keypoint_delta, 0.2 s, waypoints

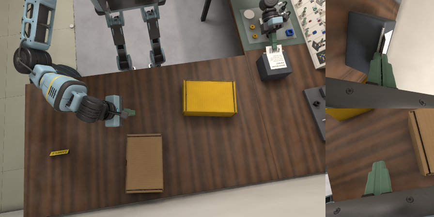R -118 865 219, 54 83 15, 2 17 -99, 0. L 532 922 555, 16 33 -93, 5 -94 -33, 0. Base. Camera 1008, 1 96 26, 100 -1 0

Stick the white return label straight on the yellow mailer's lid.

R501500500 L499485501500501499500509503 B500500500
